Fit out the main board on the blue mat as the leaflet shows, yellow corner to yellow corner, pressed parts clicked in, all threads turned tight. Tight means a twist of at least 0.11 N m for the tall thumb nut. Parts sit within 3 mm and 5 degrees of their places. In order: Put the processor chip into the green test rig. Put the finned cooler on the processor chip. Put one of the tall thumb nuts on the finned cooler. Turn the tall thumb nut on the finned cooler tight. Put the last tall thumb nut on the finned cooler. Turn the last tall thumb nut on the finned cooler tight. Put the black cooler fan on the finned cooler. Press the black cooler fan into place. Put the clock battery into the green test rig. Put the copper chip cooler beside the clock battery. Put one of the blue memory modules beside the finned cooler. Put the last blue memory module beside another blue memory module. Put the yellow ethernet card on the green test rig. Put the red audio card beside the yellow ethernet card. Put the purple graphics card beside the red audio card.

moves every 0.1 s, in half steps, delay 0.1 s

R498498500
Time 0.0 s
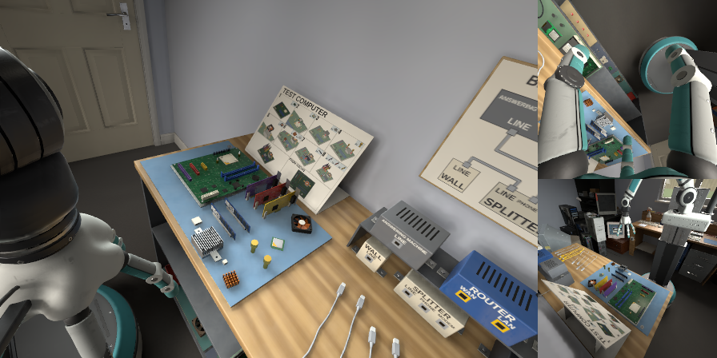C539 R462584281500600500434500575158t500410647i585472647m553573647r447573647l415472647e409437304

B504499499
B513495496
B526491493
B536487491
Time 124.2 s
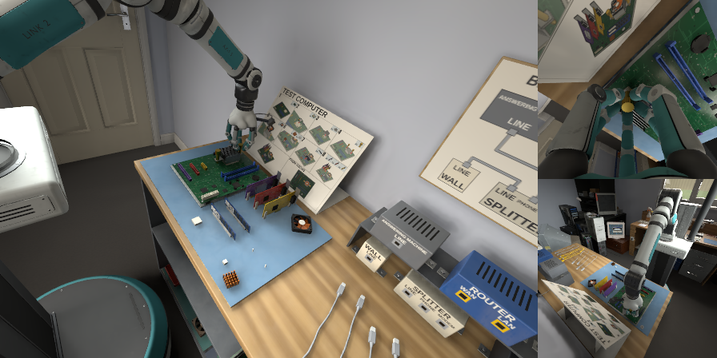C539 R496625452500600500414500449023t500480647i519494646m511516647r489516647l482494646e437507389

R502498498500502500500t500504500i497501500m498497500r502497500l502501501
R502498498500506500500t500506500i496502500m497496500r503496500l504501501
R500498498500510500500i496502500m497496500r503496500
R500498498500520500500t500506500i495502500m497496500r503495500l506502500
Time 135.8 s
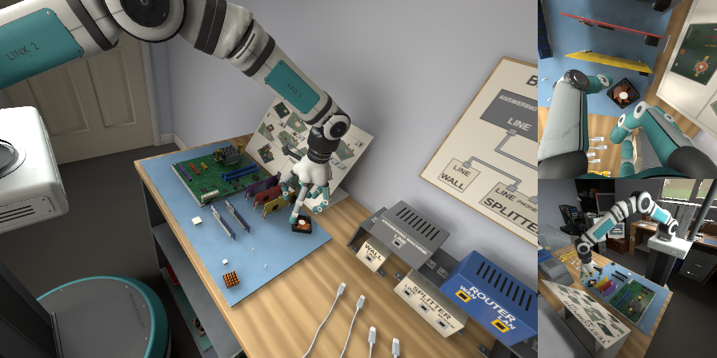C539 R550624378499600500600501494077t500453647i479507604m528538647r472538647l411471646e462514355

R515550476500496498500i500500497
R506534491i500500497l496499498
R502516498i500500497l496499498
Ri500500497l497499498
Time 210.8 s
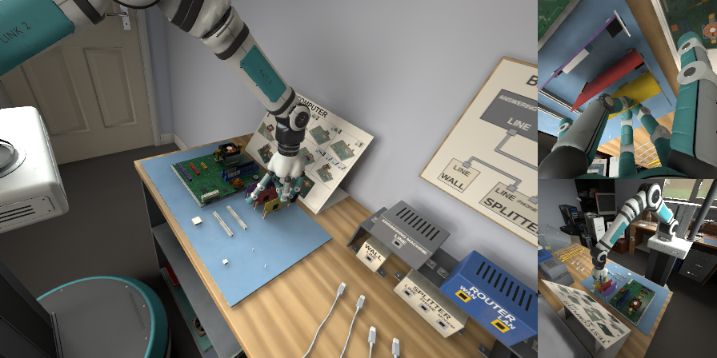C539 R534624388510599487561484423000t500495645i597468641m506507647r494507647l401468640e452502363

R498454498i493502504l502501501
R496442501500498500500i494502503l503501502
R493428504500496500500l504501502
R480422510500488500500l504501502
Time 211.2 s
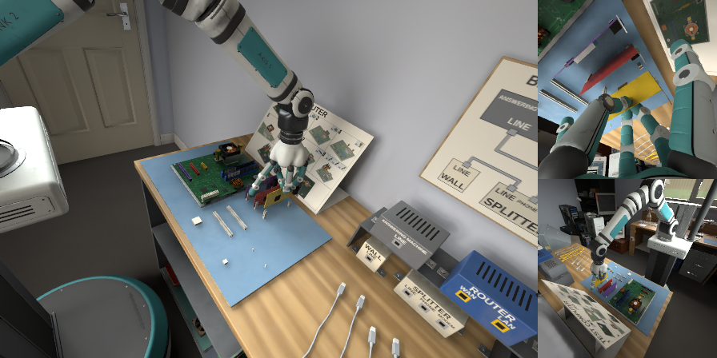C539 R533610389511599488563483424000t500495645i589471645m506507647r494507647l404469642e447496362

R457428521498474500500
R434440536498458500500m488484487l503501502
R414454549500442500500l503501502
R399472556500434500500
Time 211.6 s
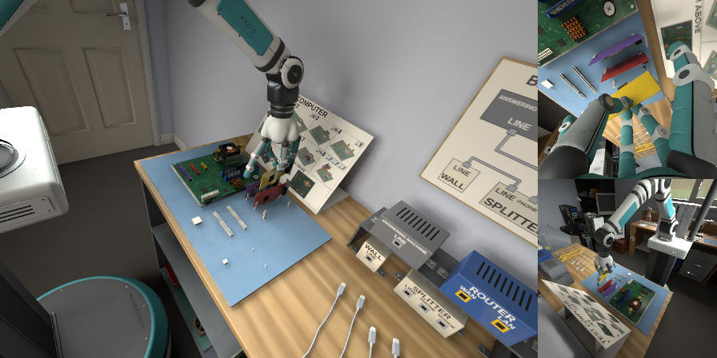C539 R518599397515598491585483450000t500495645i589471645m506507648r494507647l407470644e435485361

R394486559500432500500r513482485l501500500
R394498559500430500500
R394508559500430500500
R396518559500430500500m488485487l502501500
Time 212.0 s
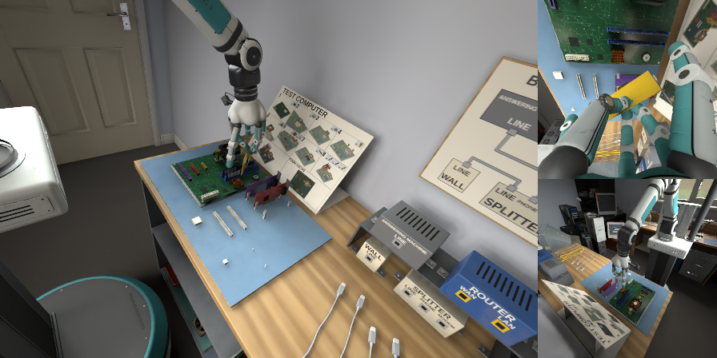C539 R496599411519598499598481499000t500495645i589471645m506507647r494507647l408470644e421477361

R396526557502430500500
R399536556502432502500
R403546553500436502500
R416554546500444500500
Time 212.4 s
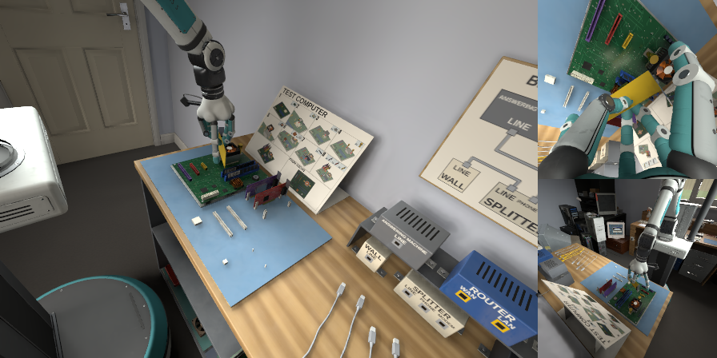C539 R477607422517598507589481541000t500495645i589471645m506507647r494507647l411471644e414476364

R432560535502456500500
R456556522502470502500
R478542511502484502500
R492524502
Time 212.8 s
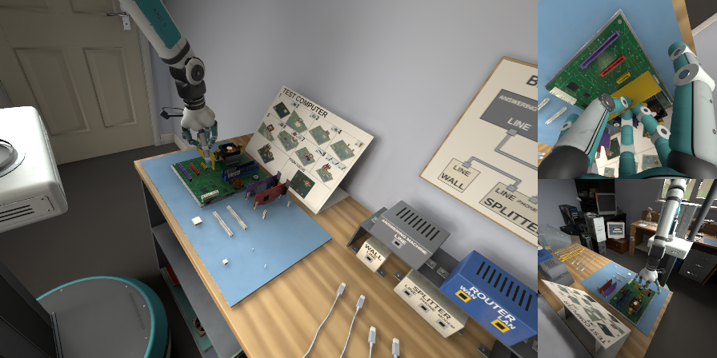C539 R466618428515598511577481561000t500495645i589471645m506507647r494507647l411471644e415478370

hold
R499500496
Rt500518487m488486488r514482484l500500501
hold
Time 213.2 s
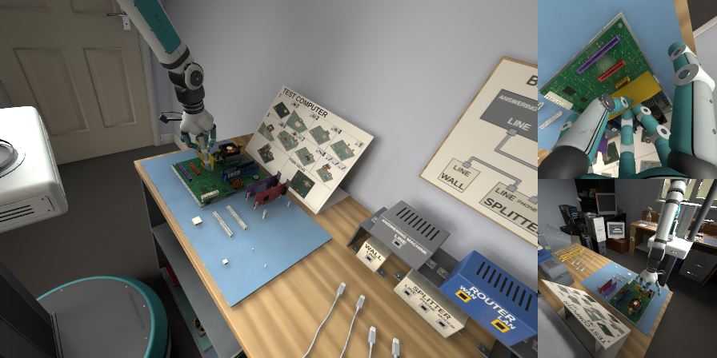C539 R466620428515598512577481561000t500495645i589471645m506507647r494507647l410471645e416479370

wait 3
R502498498
R502500498502500500500
R500504498
R500508498502500500500
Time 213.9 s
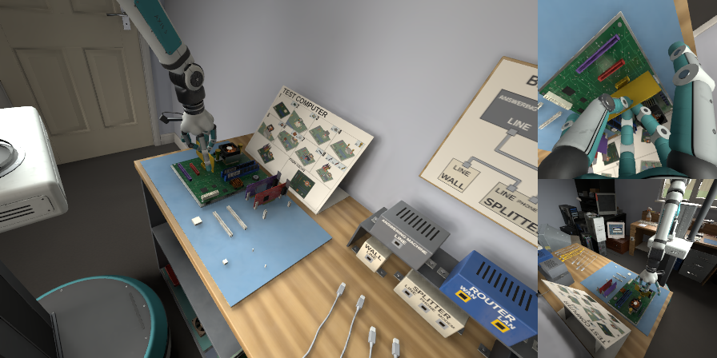C539 R466620428515598513577481561000t500495645i589471645m506507647r494507647l410471645e416479371

R500510498
R499510496
R499508496
R500504498
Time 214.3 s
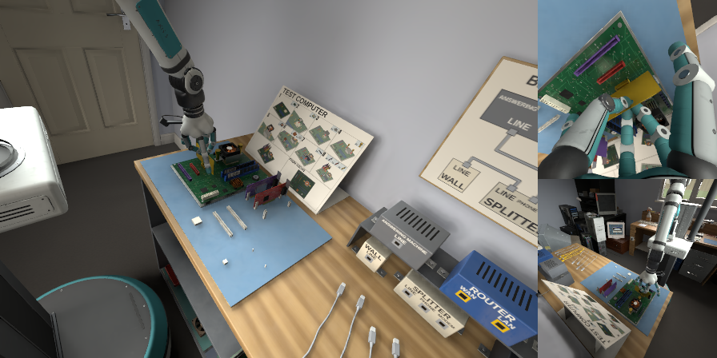C539 R466622428515598513577480561000t500496645i589471645m506507647r494507647l410471645e417480372

hold
Rm488486489r514481484
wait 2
R499506496
R499512496
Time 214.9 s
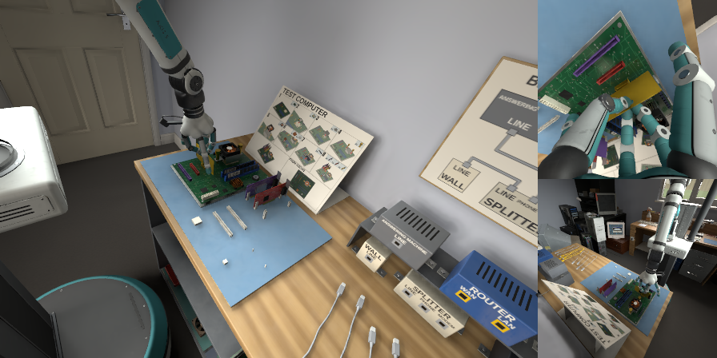C539 R466623428515598513577480561000t500496644i589471645m506507648r495507647l410471645e417480372

R499516494
R499518494
Rt500517488m487483486r513483486
hold
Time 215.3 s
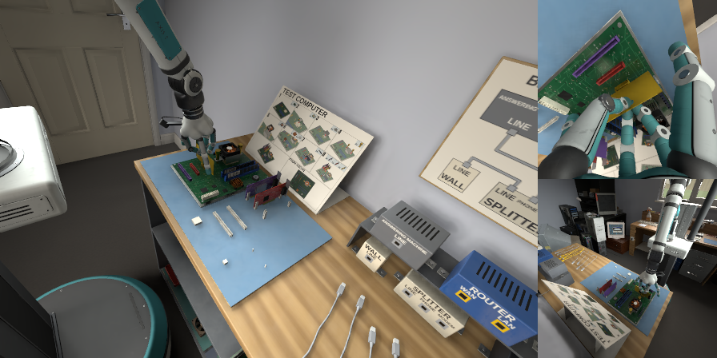C539 R466623428516598514577479561000t500496644i589471645m506507648r495507647l410471645e417480372

R499506496
R500498498
R502498498
hold
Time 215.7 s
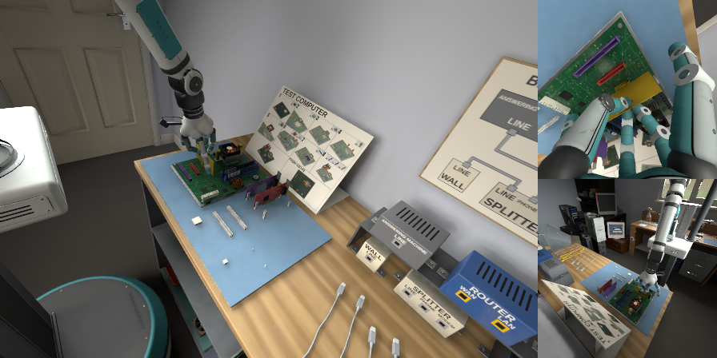C539 R466623428515598513577480561000t500496644i589471645m506507647r495507647l410471645e417480372

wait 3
Rt500509494m493491494r507491494
Rt500501500m499500500r500499500
Rt500499500m500501500r500501500
Rm500501500
Rt500499499m500500499r500500499
Rm500500499r500500499
Rt500495500i502500499m502503499r498503499l498500499
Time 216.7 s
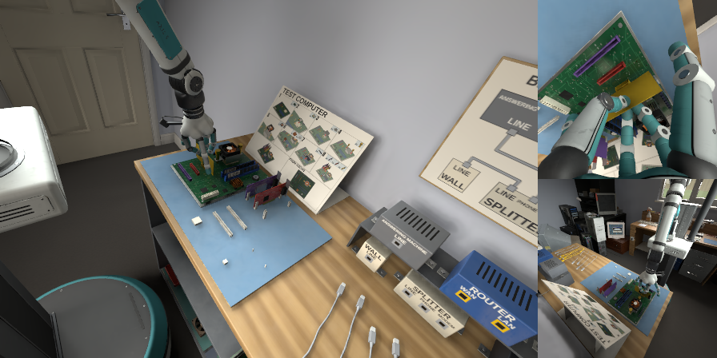C539 R466623428515598513577480561004t500493645i589471645m507509648r493509648l410471645e417480372

R500498498t500493501i512496494l488496493
Rt500492501i516495491l484495490
Rt500496502i515495490m500501500r500501500l483494488
Rt500499501i511496492l488496491
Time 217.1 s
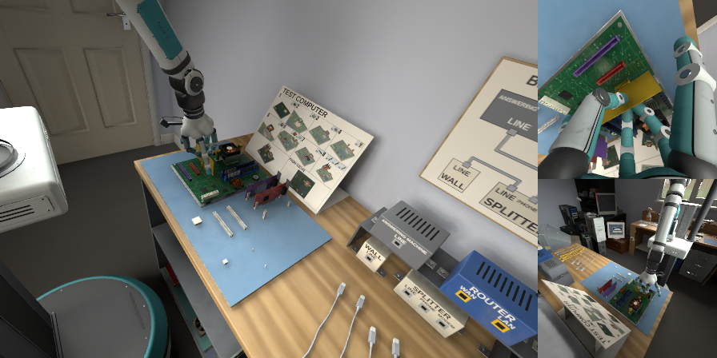C539 R466623428515598513577480561012t500486646i601467639m509511647r491511647l399467639e417480372

Ri509497492l491497493
Ri507498494
Ri503499497l497499497
hold
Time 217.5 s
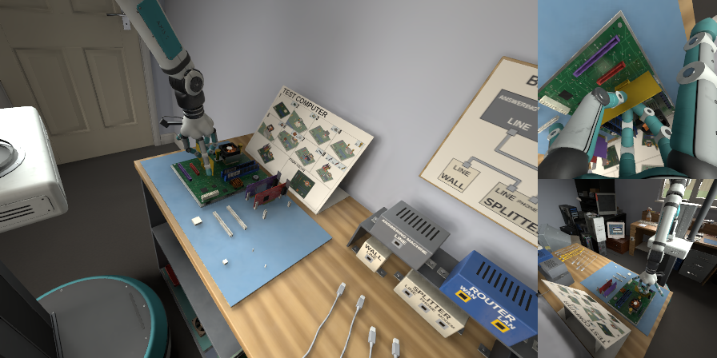C539 R466623428515598513577480561012t500486646i609465632m508511647r492511647l388464630e417480372

R500490498t500498500m501502499r499502499
R502476498i504499496
R510460492500508500500m501502500r499502500
R527448482500522500500
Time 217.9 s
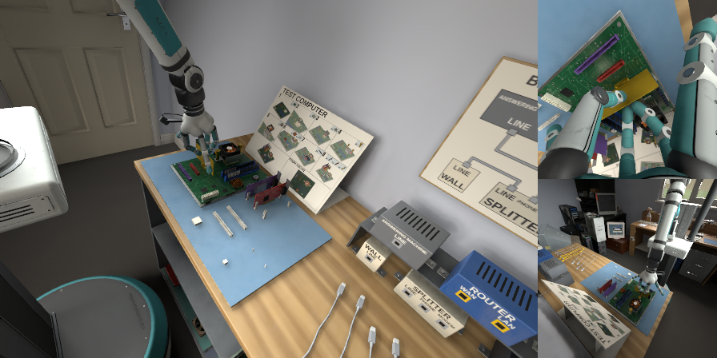C539 R468617427516598512579480558016t500484647i610464632m509513646r491513646l387463629e415478370

R551446473500540500500i503499497
R579454459498558502500
R599468448498572502500
R607480445498580500500i504499496
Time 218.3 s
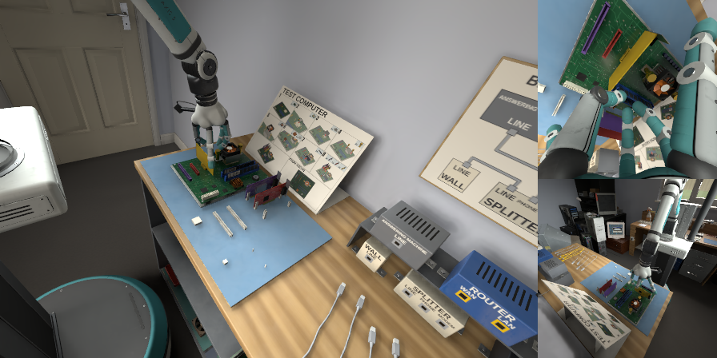C539 R483609419518598506595481524016t500484646i610464632m509513647r491513647l387463629e418477365

R609492444498582500500
R608500442500582500500
R608510442500582500500
R608518442500582500500
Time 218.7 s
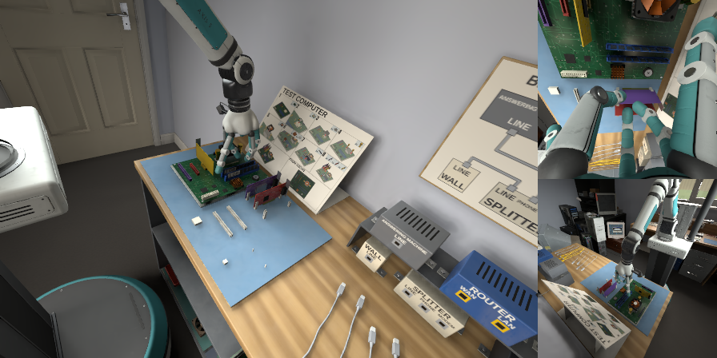C539 R506609408516598494592483466016t500484646i611464631m509513647r491513647l387463629e430484366

R603528445500576500500
R590534452500566500500
R564536466500548500500
R537534480500528500500
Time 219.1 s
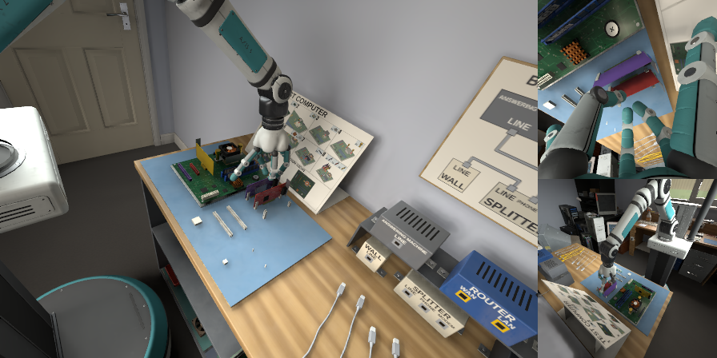C539 R525616398510599488566484426016t500484646i611464631m509513647r491513647l387463629e445496366

R514524491500514498500
R503510497
hold
hold
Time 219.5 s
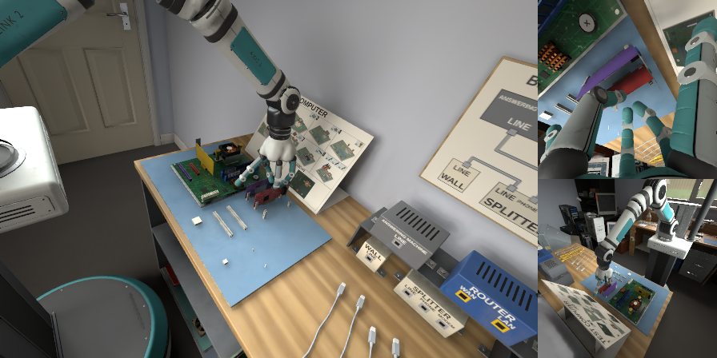C539 R527619397510599487561483423016t500484646i611464631m509513647r491513647l387463629e447498367

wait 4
R498506498
R498516498
R498524498
R500524498
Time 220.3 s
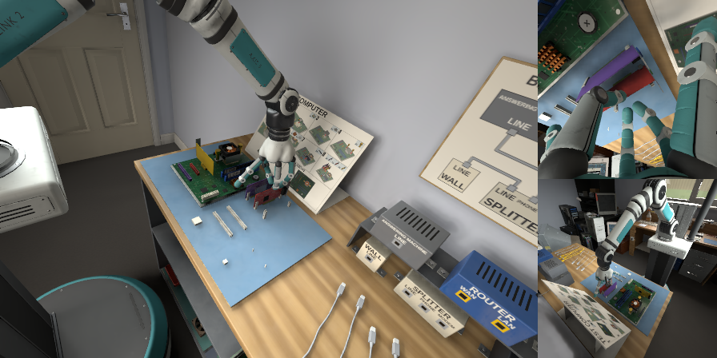C539 R527622397510599487561483423016t500484646i611464631m509513647r491513647l387463629e448500367

R500518498
R500512498
R500506498
hold
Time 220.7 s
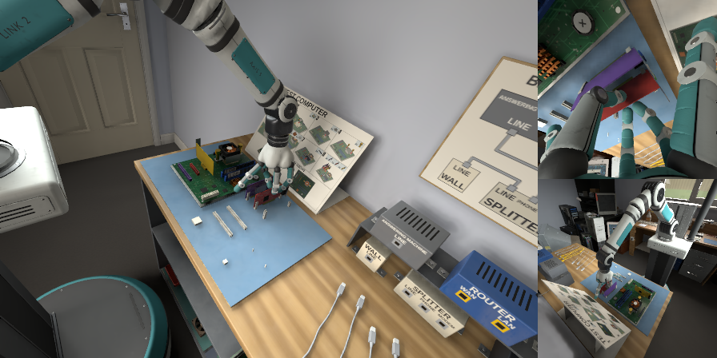C539 R527626397510599487561483423016t500484646i611464631m509513647r491513647l387463629e449502368

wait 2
Rt500503500i502499498m498497500r502497500
Rt500505500m497495500r503496500
Rr503495500
Rt500505500m496495499r503495499
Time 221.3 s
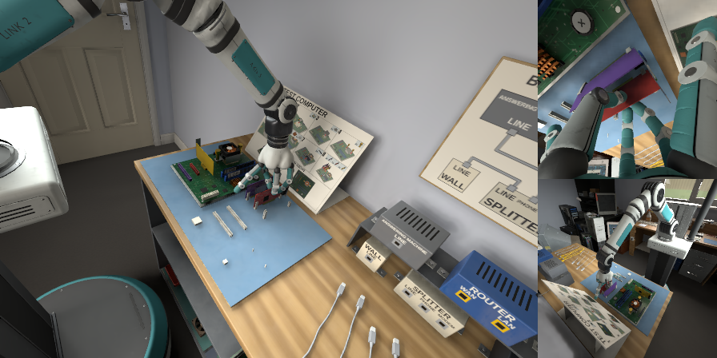C539 R527626397510599487561483423009t500488647i612464630m508510647r493510647l387463629e449502368

Rt500505500m496495499r503495499
Rt500505500m495495501r504495501
Rt500505500m495495502r505495502
Rt500504498m494494500r506494500
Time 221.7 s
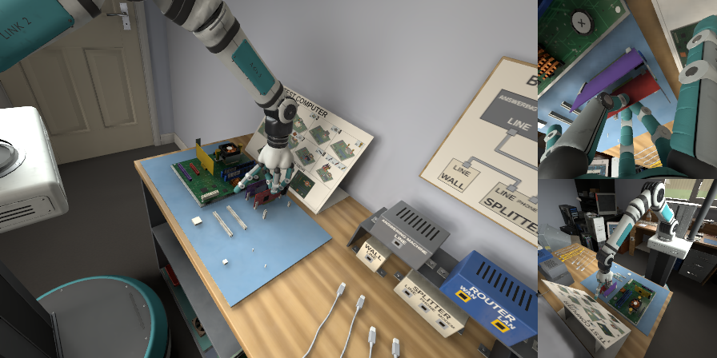C539 R527626397510599487561483423002t500492647i612464630m506507649r493507649l387463629e449502368

Rt500511492i499500501m492490490r508491490l504501504
Rt500518486i496501504m487485483r512485484l506502505
Rt500521484i493502506m486484481r514485482l506502505
Rt500519487i492502506m487484484r513485485l506502505
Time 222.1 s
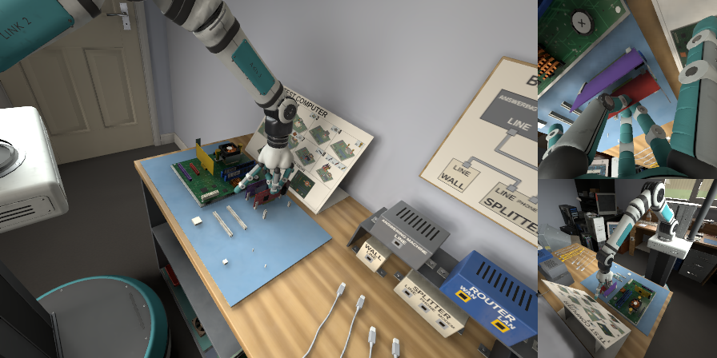C539 R527626397510599487561483423000t500494645i610464632m505506648r494506648l391465633e449502368

Rt500517488i494502505m488484486l506502505
Ri494502505l506502505
Ri494502504l506502504
R500488498i496501503l506502504
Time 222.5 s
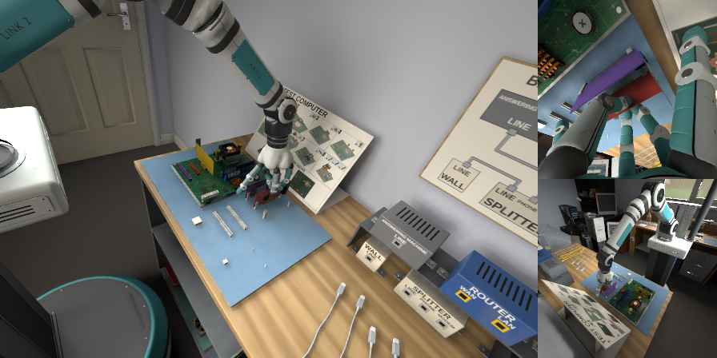C539 R527626397510599487561483423000t500495645i601467639m505506647r494506647l399467639e449502368

R500474498l506502504
R502462500i497501502l506502504
R500456498i500501500
R490444502500494502500
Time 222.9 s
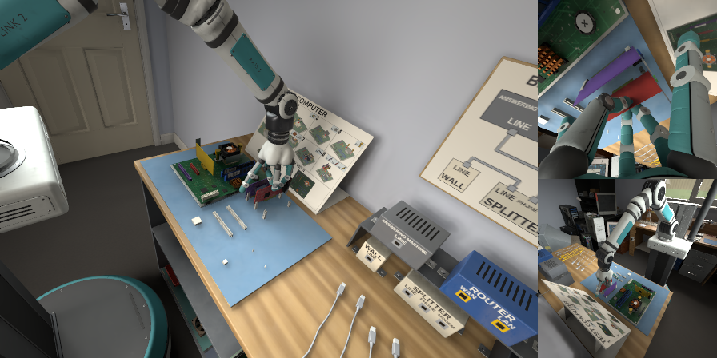C539 R527620397511599487561483423000t500495644i597468642m505506648r494507647l405469643e447498367

R479428507500486500500i500500499
R458420513500472500500i498500501
R431422523500456500500i497501502
R411432531500444500500i495501503
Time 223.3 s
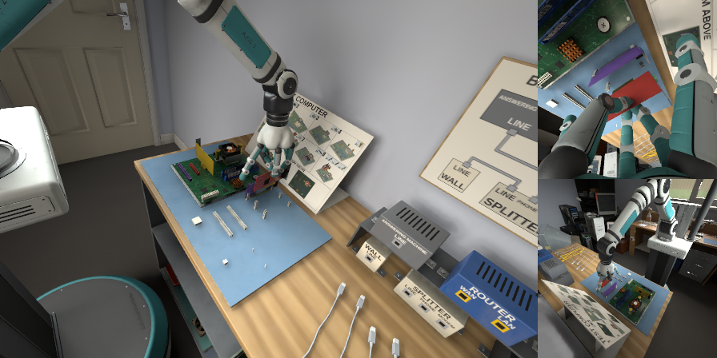C539 R521606399512599489572483433000t500495644i597469641m506506648r494507647l406469644e436487364

R397446536500434500500i497501502
R391462537498428500500
R389476538498426500500
R389488538500426500500
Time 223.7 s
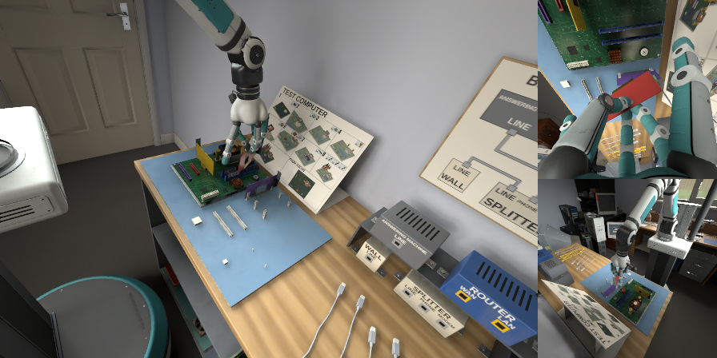C539 R499596407517598495595482476000t500495644i594469643m506506648r494507647l406469644e418476360

R389500538502426500500
R390514540502426500500
R391528537500428500500
R403544533500436502500
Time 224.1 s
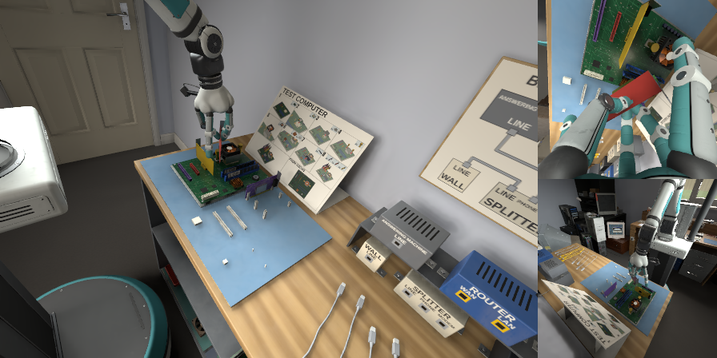C539 R473598417518598506592481535000t500495644i594470643m506506648r494507647l406469644e407471357

R420558527500446502500
R445570518502462502500
R467574509502478502500
R486566501
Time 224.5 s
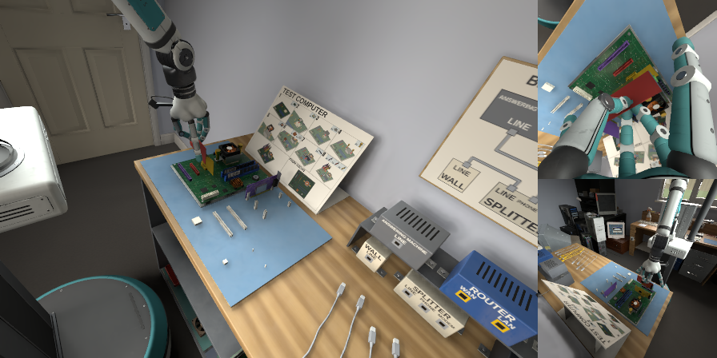C539 R460611422515598511578481560000t500495644i594470643m506506648r494507647l406469644e409474363

R496546499500498500500
R500526498
hold
hold
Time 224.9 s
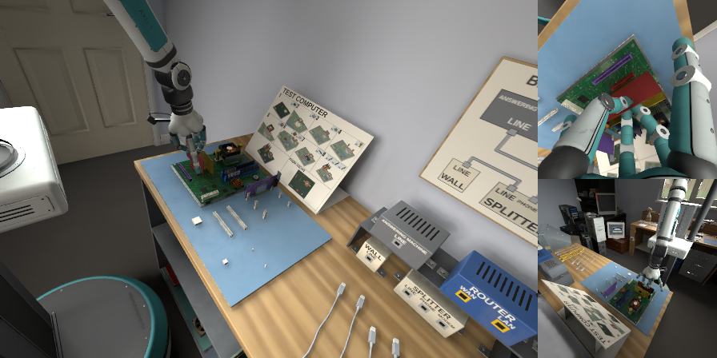C539 R459620422515598511577481561000t500495644i594470643m506506648r494507647l406469644e412476367

hold
hold
R500498498
Rt500517488m488485487
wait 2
R499498496504500499500
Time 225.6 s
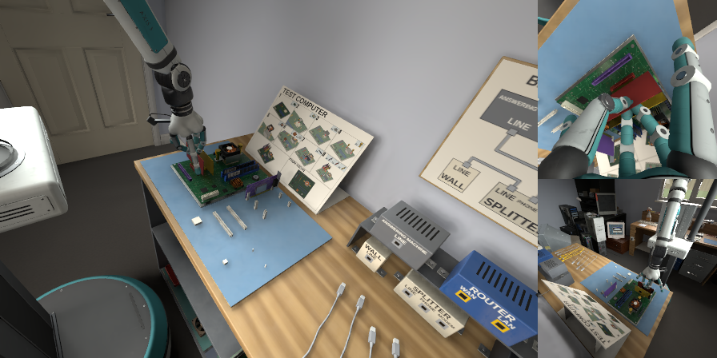C539 R459620422515598512577481561000t500496644i594470643m506507648r494507647l406469644e412476367

R499500496505498497500
hold
R499500496502500500500
Rr513483485
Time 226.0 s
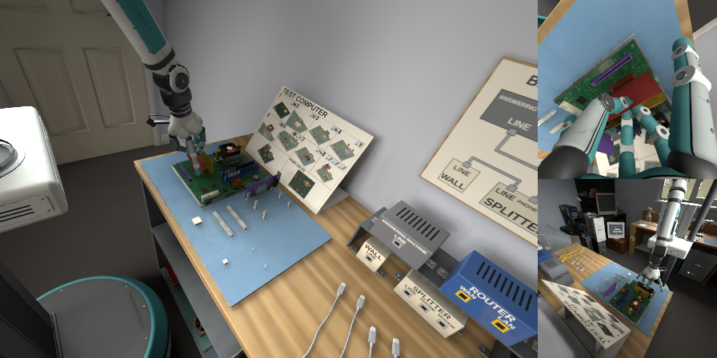C539 R459620422516598514576478561000t500496644i594470643m506507648r494507647l406469644e412476367

R499498496
hold
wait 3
R499500496
R497504497502498498500
